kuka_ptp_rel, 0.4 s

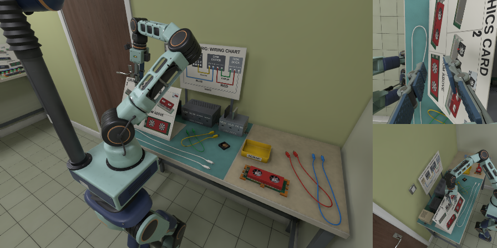R joints 36 51 104 102 -43 84 -35, 388 237 1153, -5 18 -98, 95 30 0, 34. Torso joints 381. Base. Camera -301 -499 1527, 70 45 -56, 53 -85 -2

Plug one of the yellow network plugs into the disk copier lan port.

PTP_REL {A1 -5.33, A2 9.03, A3 -3.59, A4 -18.92, A5 -5.46, A6 15.44, A7 -41.04}
SET_torso({t1 -0.9})
